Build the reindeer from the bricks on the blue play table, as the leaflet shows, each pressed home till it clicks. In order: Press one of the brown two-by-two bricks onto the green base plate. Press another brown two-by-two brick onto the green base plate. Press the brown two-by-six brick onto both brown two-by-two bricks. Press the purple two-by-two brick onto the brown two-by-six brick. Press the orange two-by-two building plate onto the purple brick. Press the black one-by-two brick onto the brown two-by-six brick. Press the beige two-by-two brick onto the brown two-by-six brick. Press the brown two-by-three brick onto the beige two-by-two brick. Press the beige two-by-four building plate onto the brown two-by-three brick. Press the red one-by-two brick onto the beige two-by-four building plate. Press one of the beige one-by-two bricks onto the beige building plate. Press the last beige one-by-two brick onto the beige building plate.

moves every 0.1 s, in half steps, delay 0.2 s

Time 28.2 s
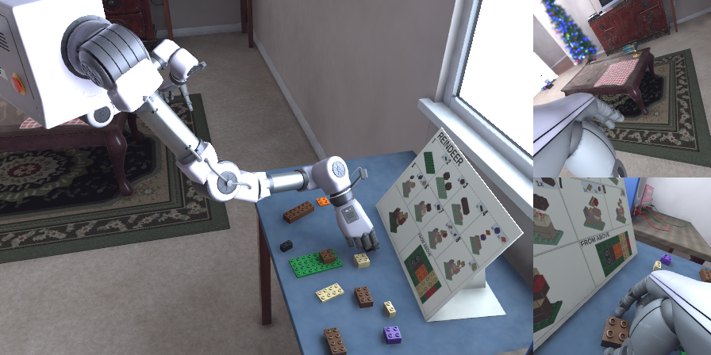C536 R566723485532594512528503404024t515518624i522569626m505544574r489540566l473538559e470660472 L418698641508599510576500435096t515512623i526395624m505394625r484394622l460398603e370664567

Rt500504500i500495500
Rt500505500i500497500
R500492500t500508499i499492498m500500499
R500484500t501517496i499484494m500500497r500500497l500500498
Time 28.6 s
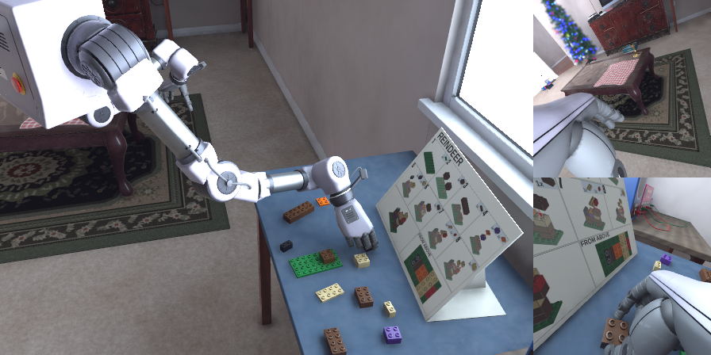C536 R566723485532594512528503404018t515521624i522565626m505544574r489540566l473538559e470660472 L418698641508599510576500435096t515512623i526395624m505394625r484394622l460398603e370664567

R498474499t502524493i498476490
R491466496m500500497r500500497l500500497
R469462488502502501500t504525493i498476490m500500497r500500497
R447458478502504501500m500500497l500500498
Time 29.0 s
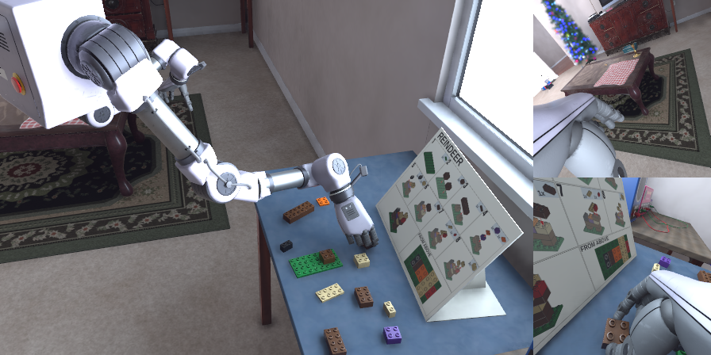C536 R566719485532594512528503404015t513523624i522563625m505544572r489540563l473538557e469660469 L418698641508599510576500435096t515512623i526395624m505394625r484394622l460398603e370664568

R425466467500506500500t506524493i498475490m500500497r500500497l500500498
R408476463500508500500
R401488459502510501500m500500497r500501497l500501498
R401498459500510503500
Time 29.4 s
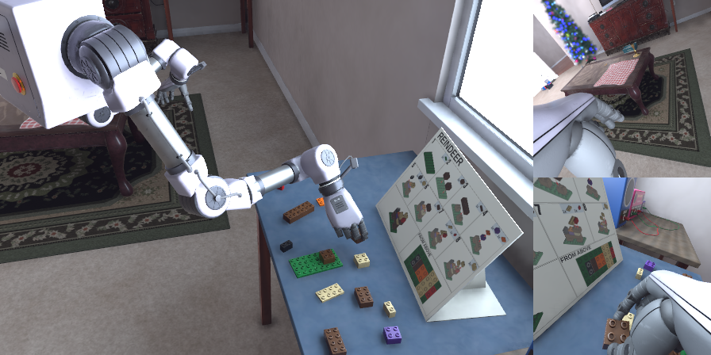C536 R553711480533594512525504403015t513524624i522563626m505544568r489540560l473538555e459664454 L418698641508599509576500435096t515512623i526395624m505394625r484394622l460398603e370664568

R402510458500510503500t506525493m500500497r500501498l500501498
R405520460502510501500
R419532465502508501500m500501498r500501499l500501498
R441538476502506501500
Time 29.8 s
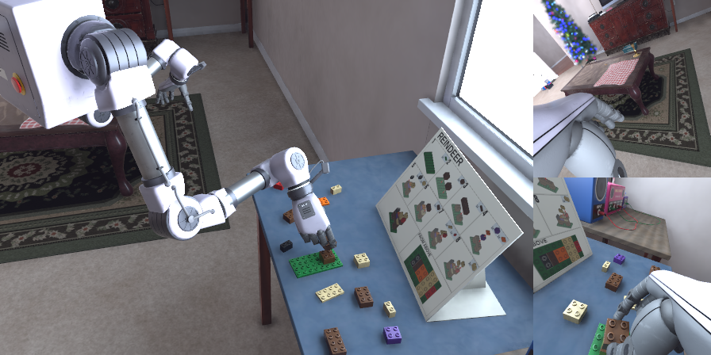C536 R532711471533594510518505402015t513523624i522563626m505544565r488541557l473539553e445665440 L418698641508599509576500435096t515512623i526395624m505394625r484394622l460398603e370664568

R469536488
R488528496m500500499r500501499l500501499
R498516499
hold
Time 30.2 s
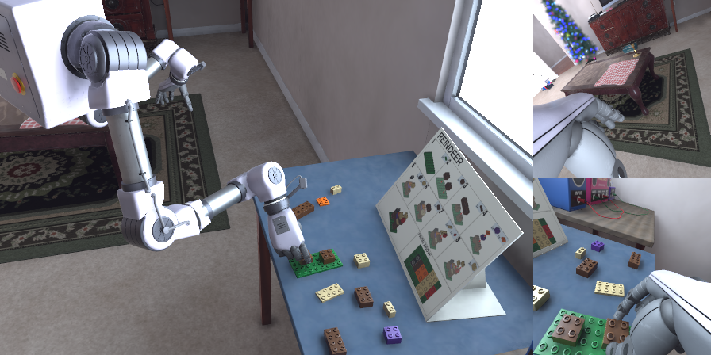C536 R521719467533594510514505401016t514523624i522563626m505545563r488542556l472540551e438665438 L418698641508599510576500435096t515512623i526395624m505394625r484394622l460398603e370664568

hold
hold
R504500505490508503500
R507500510482514504500
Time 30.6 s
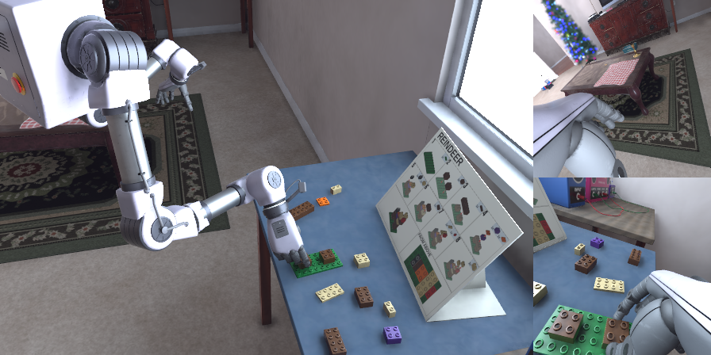C536 R521720466533594509514505401016t514523624i522563626m505545563r488543556l472540551e437665438 L418698641508599510576500435096t515512623i526395624m505394625r484394622l460398603e370664567

R508500516481510506500
R503502510482504507500t507525492
R500502503485500507500
R502502501489500505500
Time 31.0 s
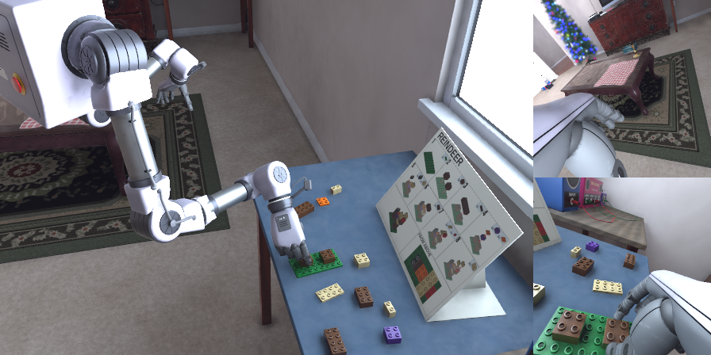C536 R522720468529596496508493401016t514523624i522563626m505545563r488543556l472540551e440668449 L418698641508599510576500435096t515512623i526395624m505394625r484394622l460398603e370664567

R501502498495500504500
R499502494
R497502490503500500500t503525493i498475489
R495502494508500496500
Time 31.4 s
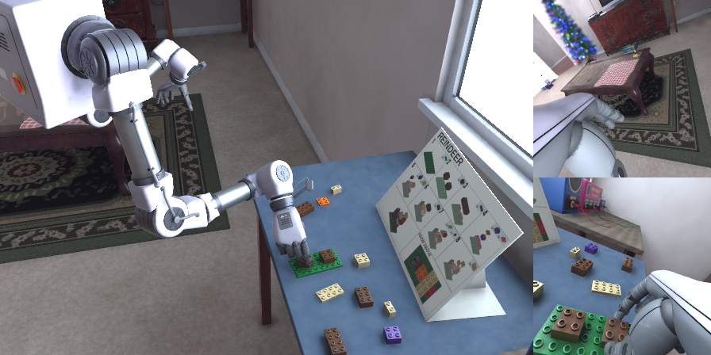C536 R522720468526596491508488401016t517523624i522563626m505545563r488543556l472540551e441668451 L418698641508599510576500435096t515512623i526395624m505394625r484394622l460398603e370664567

R496502495513500492500
R496504495516500492500
R496506495516500492500
R495506496515500493500
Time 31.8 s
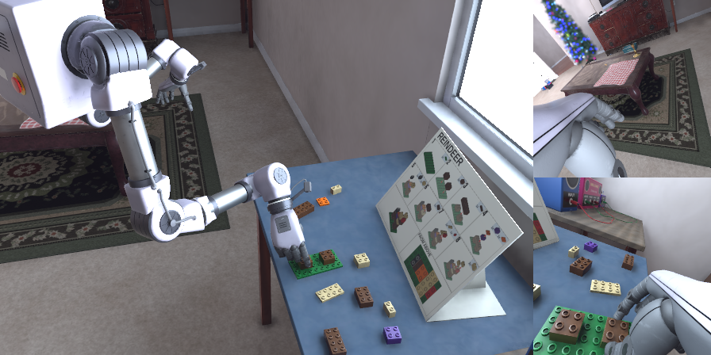C536 R522721467531595499508496400016t515523624i522563626m505545563r488543556l472540551e439667446 L418698641508599510576500435096t515512623i526395624m505394625r484394622l460398603e370664568

R496508499
R496512499
R494516501
R493520500
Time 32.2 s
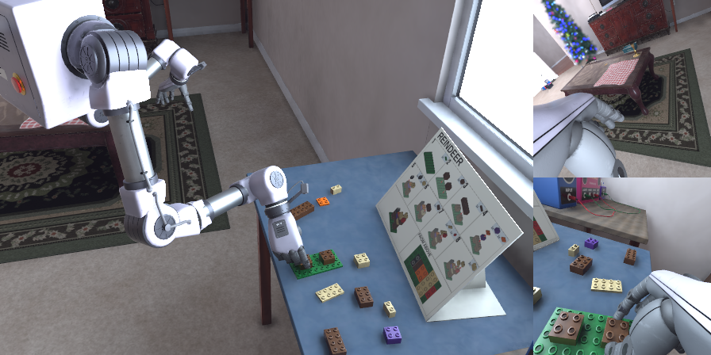C536 R522721467534594505508503400016t516523624i522563626m505545563r488543556l472540551e438666442 L418698641508599510576500435096t515512623i526395624m505394625r484394622l460398603e370664568

R490522500
R490526500t501525493i498476490
R490526500500500503500
hold
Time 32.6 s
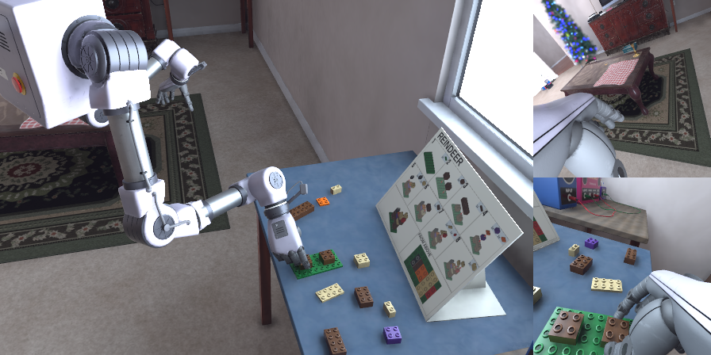C536 R522721467535593505508503400016t516523624i522563625m505545563r488543556l472540551e437666442 L418698641508599510576500435096t515512623i526395624m505394625r484394622l460398603e370664567

hold
R494512501
R499500502
R499494502
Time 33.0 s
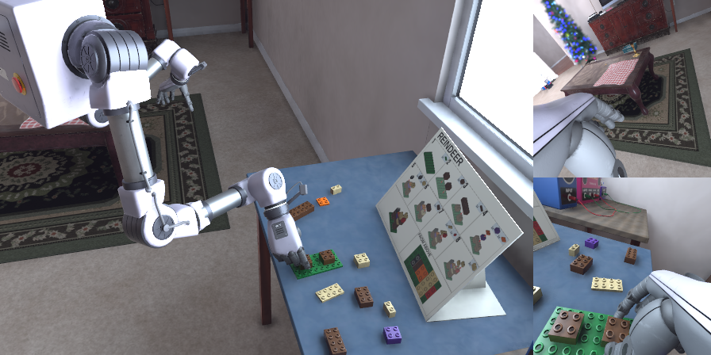C536 R522722467535593506508503400016t515523624i522563625m505545563r488543556l472540551e437666442 L418698641508599510576500435096t515512623i526395624m505394625r484394622l460398603e370664567

R499490502
R502490501t506525493
hold
hold
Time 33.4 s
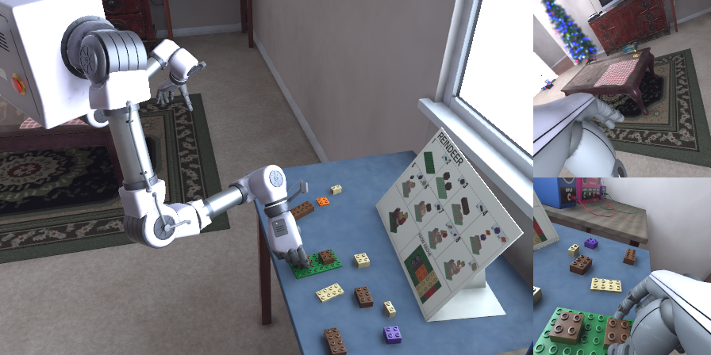C536 R522720467534594506508503400015t512524624i522563625m505545563r488543556l472540551e438666441 L418698641508599510576500435096t515512623i526395624m505394625r484394622l460398603e370665568

R498500499
R498500499500500497500
R494506498495500486500
R488512499491498476500
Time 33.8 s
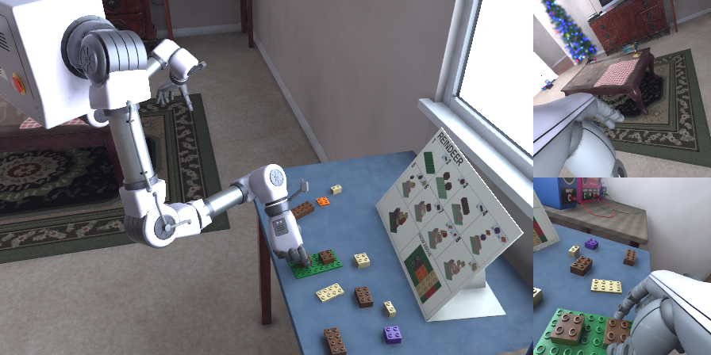C536 R522720467536593505508502400016t513523624i522563625m505545563r488543556l472540551e438666441 L418698641508599510576500435096t515512623i526395624m505394625r484394622l460398603e370664567

R487510501491498476500t507525493
R493506502493498485500
R503504500498500493500
R506502495
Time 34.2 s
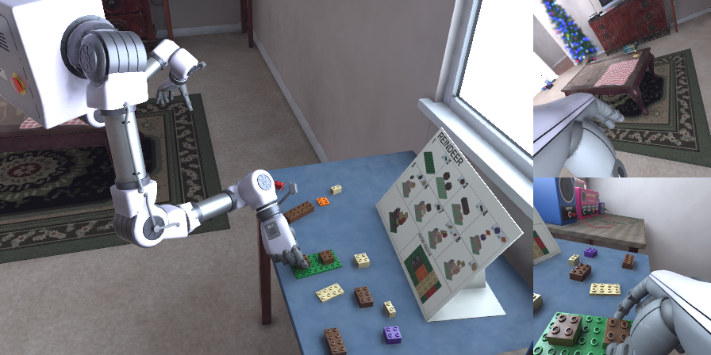C536 R520721467548588501509496401016t514523624i522563626m505545563r488543556l472540551e431668444 L417698641508599510576500435096t515512623i526395624m505394625r484394622l460398603e370664567

R506502495500500503500
R505502496502500507500
R506502499507500515500
R506502499509500519500
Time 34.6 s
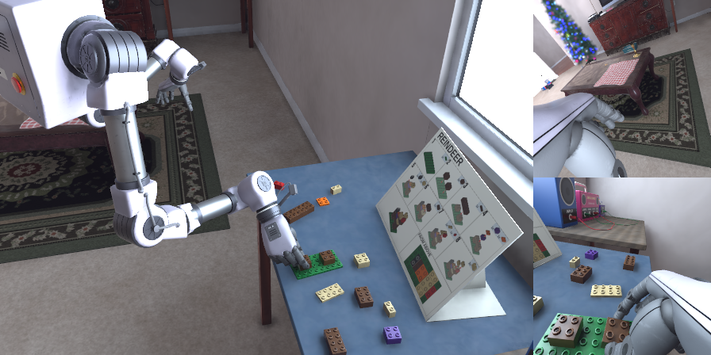C536 R521721466547588501509496400016t516523624i522563625m505545563r488543556l472540551e432667443 L418698641508599510576500435096t515512623i526395624m505394625r484394622l460398603e370664567

R507504498508500516500
R506504499507500515500
R500508500
R496512499
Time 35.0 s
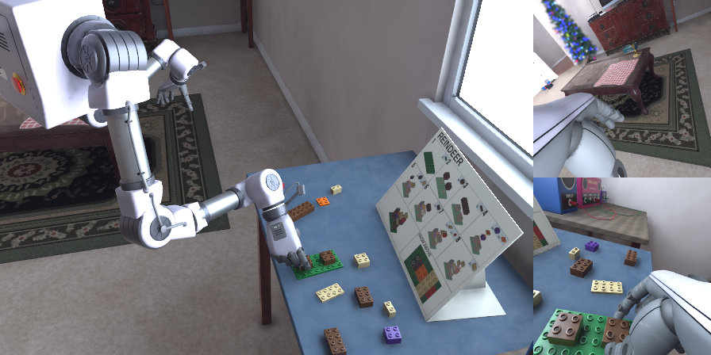C536 R522721466536593506509503400016t515523624i522563626m505545563r488543556l472540551e437666440 L418698641508599510576500435096t515512623i526395624m505394625r484394622l460398603e370664567

R492514501
R492518501
R490520500
R489520502
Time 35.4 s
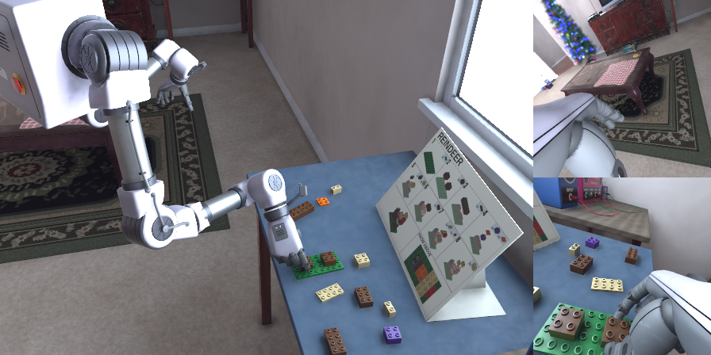C536 R522723466536593507509504401016t516523624i522563625m505545563r488543556l472540551e437666440 L418698641508599510576500435096t515512623i526395624m505394625r484394622l460398603e370664567

hold
R490520500t501525493
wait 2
R494510501t501513497i499487496
R499502502499498504500t501500500i500499500
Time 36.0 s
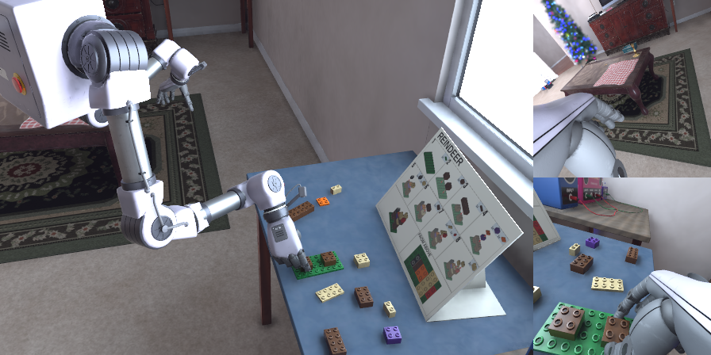C536 R522723466536593507509503401016t516523624i522563625m505545563r488543556l472540551e436666440 L418698641508599510576500435096t515512623i526395624m505394625r484394622l460398603e370664567

R499500502500496503500t501499500i500501500
R499498502
R500488500t500499500i500500499
R500478500i500501500
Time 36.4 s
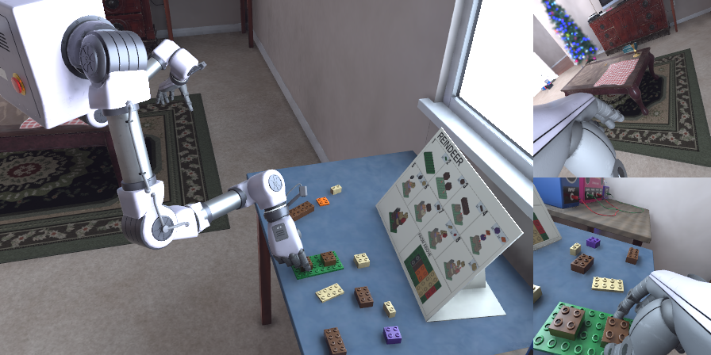C536 R522722466535593507511504401019t516521624i522565626m505545563r488543556l472540551e437666440 L418698641508599510576500435096t515512623i526395624m505394625r484394622l460398603e370665567

R502470501t500496500i500505500m500500501
R500466507500498500500t499492500i501512500m500499505r500498505l500499504
R496468532500492497500t499491500i501513500m500500506r500497506
R492474558501486496500t499490500i501513500m500500506r500498508l500499504
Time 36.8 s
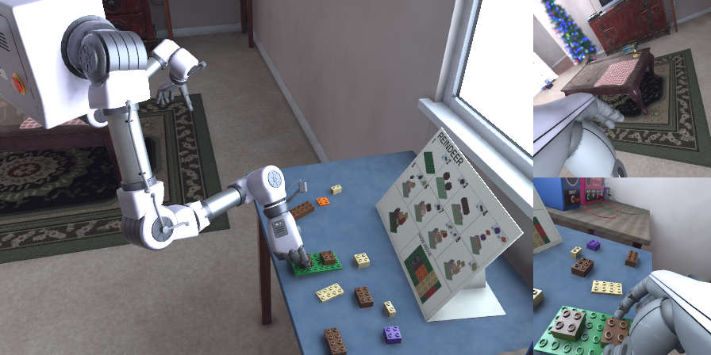C536 R522717466535593508511504401023t516519624i522568626m505545563r488543556l472540551e438665438 L418698641508599510576500435096t515512623i526395624m505394625r484394622l460398603e370664568

R487484585502480494500t500491500i501510500m500500506r500499506l500499504
R488492601503478492500t500494500m500499505l500499504
R487498605503476492500t500498500m500499504r500500502l500499504
R487502602505476494500t500501500m500500502
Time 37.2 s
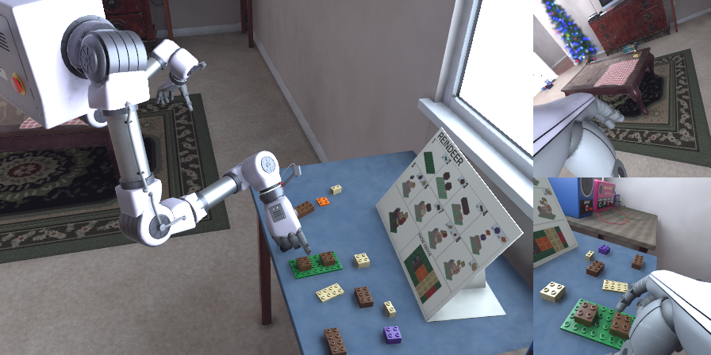C536 R520712483537592514525504403043t515506625i524584626m505544572r489540565l473539557e431669451 L418698641508599510576500435096t515512623i526395624m505394625r484394622l460398603e370664567

R487504602505476494500l500499501
R488504601505476494500
R489506589505478494500
R492506568505482494500
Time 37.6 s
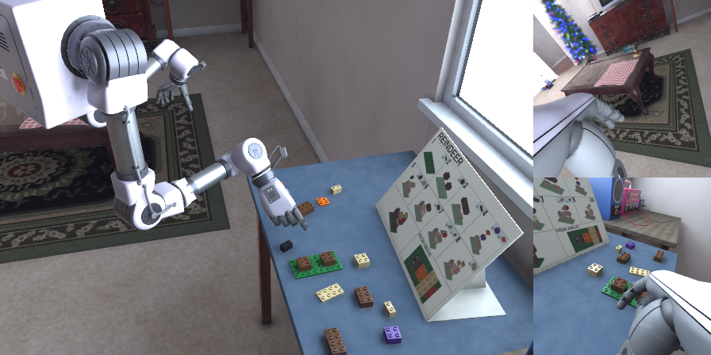C536 R517713503538590521540505408042t515507625i524585626m505544574r489540566l473538559e424671468 L418698641508599510576500435096t515512623i526395624m505394625r484394622l460398603e370664567

R494504548504488495500
R496502529502492497500
R498502516
hold
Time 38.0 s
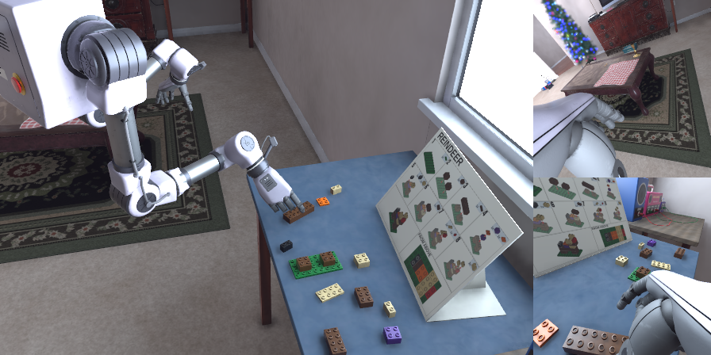C536 R516713517538588528550505414042t515507625i524585626m505544574r489540566l473537559e420671475 L418698641508599510576500435096t515512623i526395624m505394625r484394622l460398603e370664567

hold
hold
R510506503502502501500t500502500i500496500
R521512505502504501500t500503500i500495500
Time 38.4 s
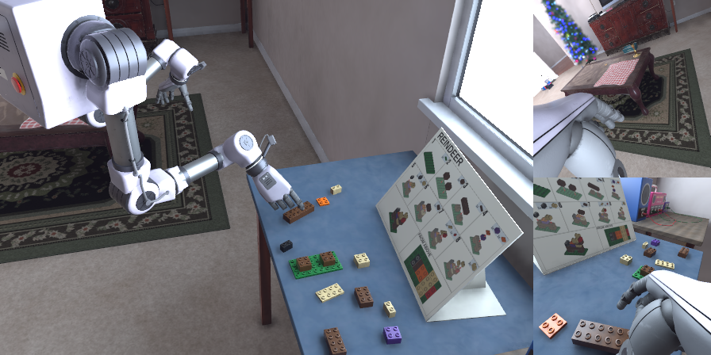C536 R516714518538588529551506414042t515507625i524585626m505544574r489540566l473537559e420671476 L418698641508599510576500435096t515512623i526395624m505394625r484394622l460398603e370664567

R524522508500506500500
R520532507t500503500i500495500
R509534504500502500500i500495500
R503530500t500503500i500495500
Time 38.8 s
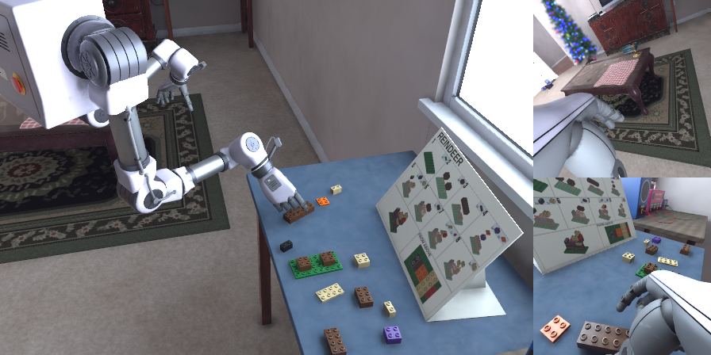C536 R520718519539588528548506413037t515510625i523580626m505544574r489540566l473537559e425671477 L418698641508599510576500435096t515512623i526395624m505394625r484394622l460398603e370664567

R501522498t500503500i500495500
R500514500t500503500i500495500
Rt499504500i499495500
Rt499504500i499495500
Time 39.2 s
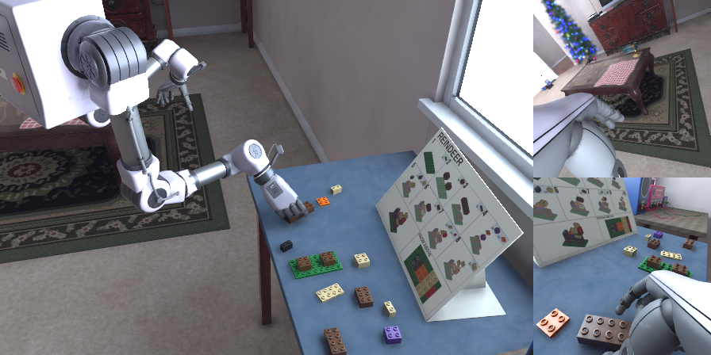C536 R520723519539588528548506413031t516513625i523573626m505544574r489540566l473537559e426671478 L418698641508599510576500435096t515512623i526395624m505394625r484394622l460398603e370664567

Rt500505500i500495500
Rt500505500i499495500
Rt500505500i499495500
Rt500505500i500495500
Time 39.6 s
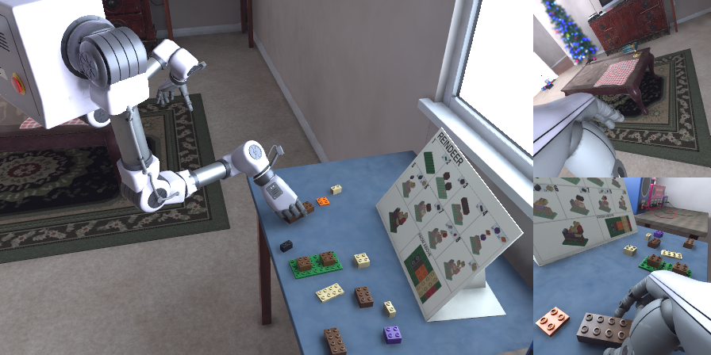C536 R520723519539588528548506413022t515518625i522567626m505544574r489540566l473537559e426671478 L418698641508599510576500435096t515512623i526395624m505394625r484394622l460398603e370664567

Rt500505500i499495500
Rt500502500i500498500
R500492500t501510498i499490497m500500499r500500499l500500499
R501484498t502519495i499481493m500500497r500500497l500500498
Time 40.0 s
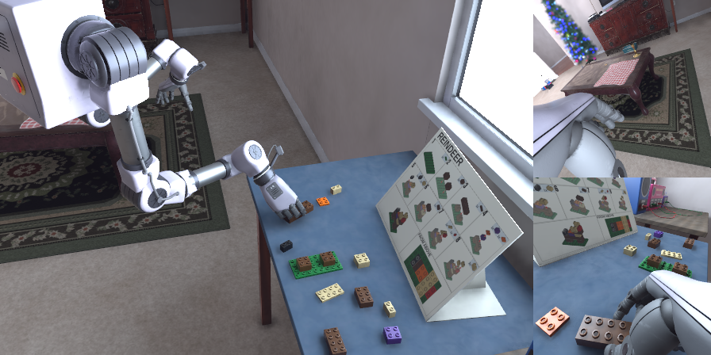C536 R520723519539588528548506413018t515521625i522564626m505544574r489540566l473537559e426671478 L418698641508599510576500435096t515512623i526395624m505394625r484394622l460398603e370664567

R501476496500502500500t502525493i498476490l500500497
R502470487500504500500t503524493i498477490m500500497r500500497
R506468462500508500500t504525493i498475489m500500497r500500497l500500498
R512470437499514502500m500500497l500500498
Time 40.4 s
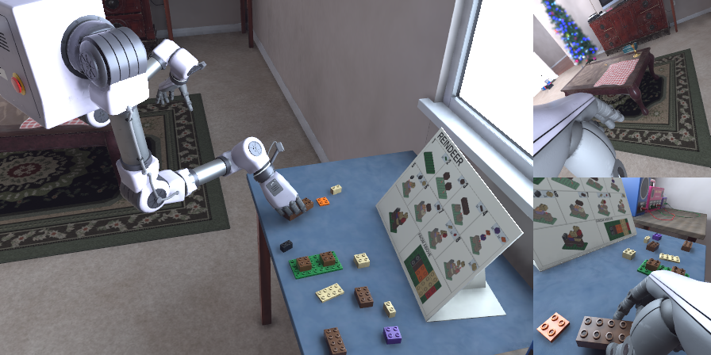C536 R520719518540588527547506412015t513524624i522563626m505544571r489540563l473537556e426671477 L418698641508599510576500435096t515512623i526395624m505394625r484394622l460398603e370664567

R514472416499520502500t506525493m500500497r500500497l500500498
R518476404502524501500
R517482399502524501500m500500497r500501497l500501498
R517488396500524500500
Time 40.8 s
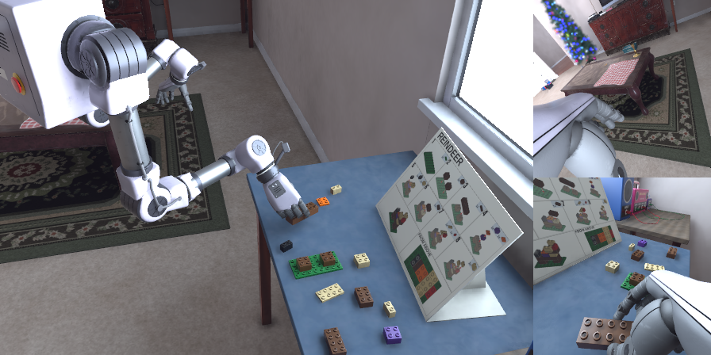C536 R523713501542588522534507406015t513523624i522563626m505544568r489540559l473537554e430671465 L418698641508599510576500435096t515512623i526395624m505394625r484394622l460398603e370664568

R519492397500526500500
R519498397500526500500m500500497r500501499l500501498
R518506411499522502500
R513514432499516502500
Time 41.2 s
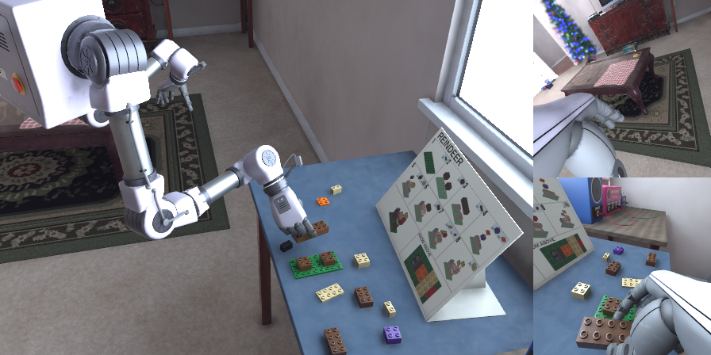C536 R527711479546588515517508402015t513523624i522563626m505544565r488541557l473539552e437668446 L418698641508599510576500435096t515512623i526395624m505394625r484394622l460398603e370664568

R506520458500510500500t506526492m500501499r500501499l500501499
R501520481500506500500
R499514494
hold
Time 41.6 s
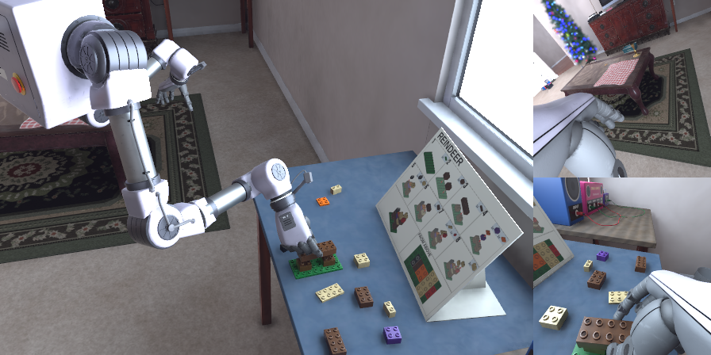C536 R529715468546588511508508401015t513524624i522563626m505545563r488543556l472540551e441665439 L418698641508599510576500435096t515512623i526395624m505394625r484394622l460398603e370664568

hold
hold
R495500504493504490500
R488502506485510479500
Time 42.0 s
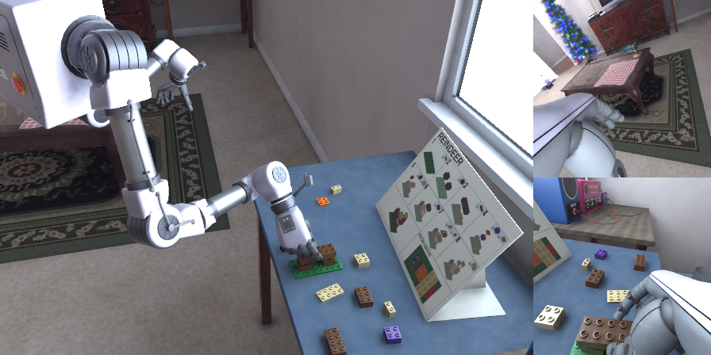C536 R529715468546588511508508401016t513524624i522563626m505545563r488543556l472540551e441665439 L418698641508599510576500435096t515512623i526395624m505394625r484394622l460398603e370664567

R487506508486508482500t507525493
R495504506493502490500
R504502501
R507502500498500499500
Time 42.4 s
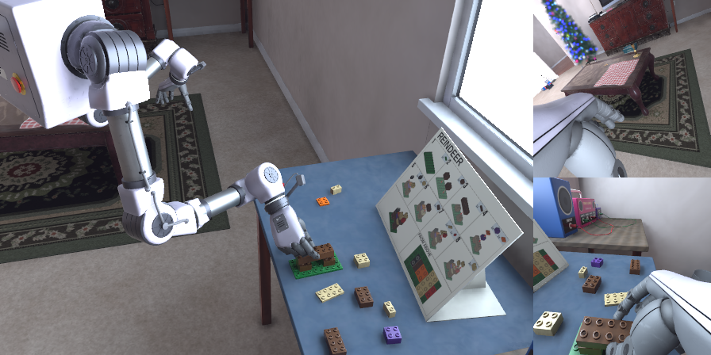C536 R528715469556583501504499400016t515523624i522563626m505545563r488543556l472540551e436668446 L418698641508599510576500435096t515512623i526395624m505394625r484394622l460398603e370664567

R504502501498500506500
R504502501497500510500
R504500498497502510500
R504500495498502509500
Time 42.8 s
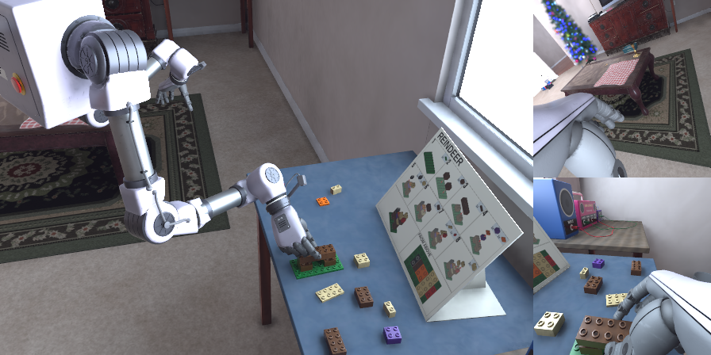C536 R529716469553585500504497400016t515523624i522563626m505545563r488543556l472540551e438668447 L418698641508599510576500435096t515512623i526395624m505394625r484394622l460398603e370664567

R502502494505500506500
R502502494512500504500
R500502493515500503500
R501502496514500505500
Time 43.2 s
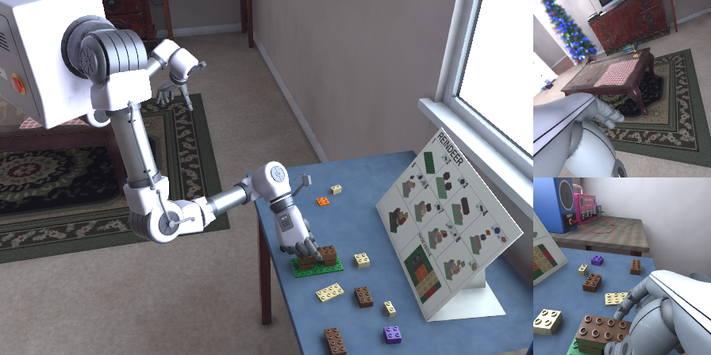C536 R529716468549587503503501400016t516523625i522563626m505545563r488543556l472540551e440667445 L418698641508599510576500435096t515512623i526395624m505394625r484394622l460398603e370664568

R498506499509500504500t503526492
R496510499
R493514500
R493518500
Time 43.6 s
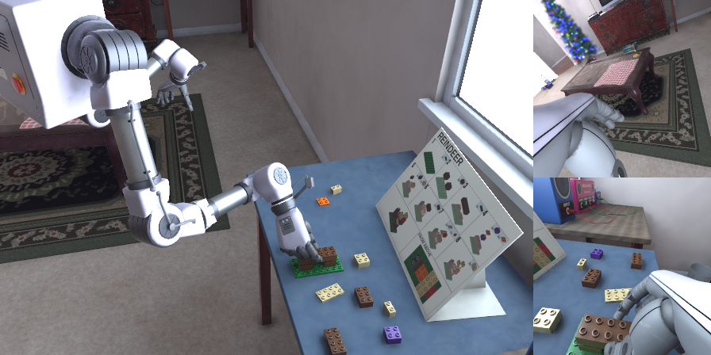C536 R529717468548588509503508400016t516523624i522563625m505545563r488543556l472540551e441666441 L418698641508599510576500435096t515512623i526395624m505394625r484394622l460398603e370664568

R490520500
R488524499
R487528501t501526492
R486528499
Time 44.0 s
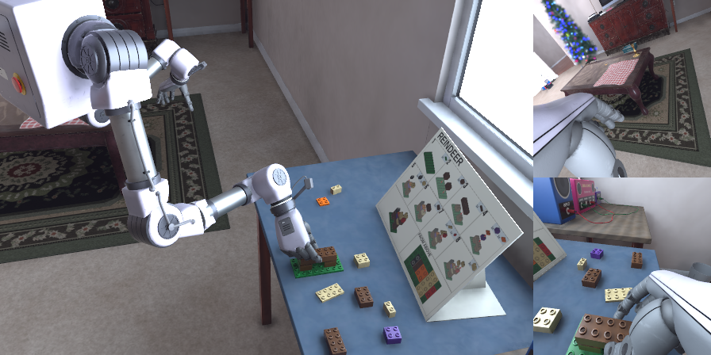C536 R529718468548587509504508400016t516523624i522562625m505545563r488543556l472540551e440666441 L418698641508599510576500435096t515512623i526395624m505394625r484394622l460398603e370664567

R483530500
R481534499
R483530500
hold
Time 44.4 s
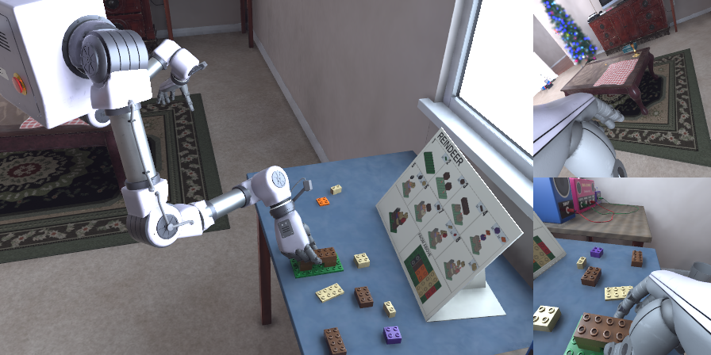C536 R529719468549587509504508400016t516522624i522562625m505545563r488543556l472540551e439666442 L418698641508599510576500435096t515512623i526395624m505394625r484394622l460398603e370664567

hold
R493506502499498504500t500514497i499487496
R500490503t500499500i500499500
R503488502500496503500i500501500
R507486500
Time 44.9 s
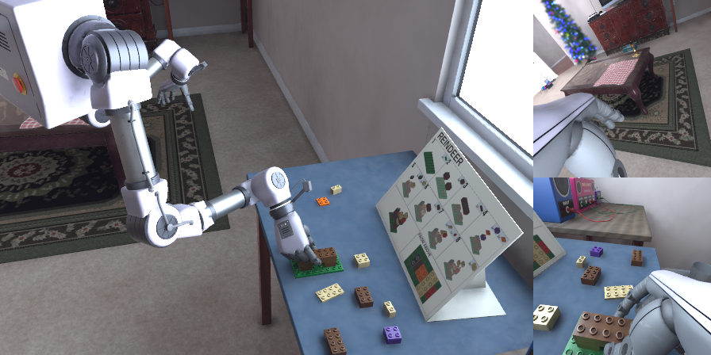C536 R529719468548587509504508400017t516522624i522563625m505545563r488543556l472540551e440666441 L418698641508599510576500435096t515512623i526395624m505394625r484394622l460398603e370665567

R504482498t501500500i500501500
R500476500
R501470498t500496500i500505500m500500501
R507464490t500492500i501512500m500499505r500498505l500499504
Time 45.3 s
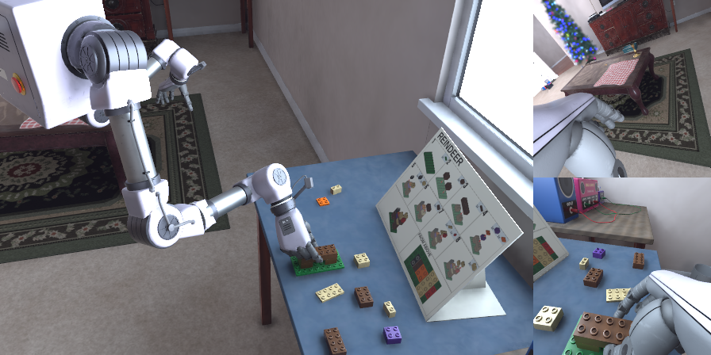C536 R529715468547588510506508401020t516520624i522565626m505545563r488543556l472540551e441665439 L418698641508599510576500435096t515512623i526395624m505394625r484394622l460398603e370664568

R526470465t499490500i501514500m500498507r500499505
R543484438498500499500t499490500i501513500m500498508r500499505l500499504
R557494415498502499500t499491500i501511500m500500506r500499506l500499505
R561502403498506499500t500495500m500501505
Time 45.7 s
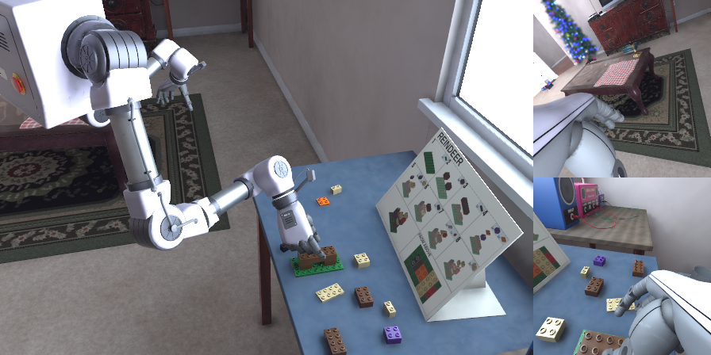C536 R533709463547588510506508401033t516512624i523577626m505543568r488541560l473539554e447660430 L417698641508599510576500435096t515512623i526395624m505394625r484394622l460398603e370664568

R563508400498508499500t500499500r500499504l500499504
R564512396500508497500i500501500
R563512397500510497500
R561514401498510499500
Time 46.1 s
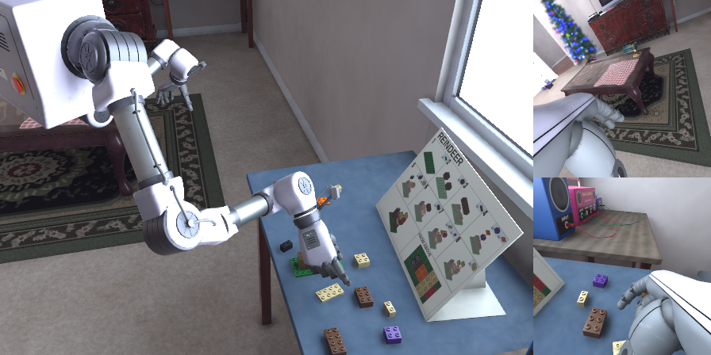C536 R546710442549587507502507400044t515506624i524586626m505544574r489540566l473538559e459647417 L418698641508599510576500435096t515512623i526395624m505394625r484394622l460398603e370664568

R553512415498510499500
R545510429498510499500
R531508451
R519506471500504500500
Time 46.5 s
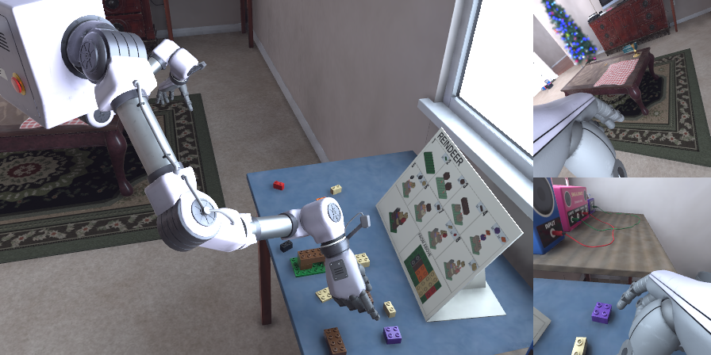C536 R559713422550586503494507400043t515507624i524586626m505544574r489540566l473538559e467641416 L418698641508599510576500435096t515512623i526395624m505394625r484394622l460398603e370664568

R508504486
hold
hold
hold
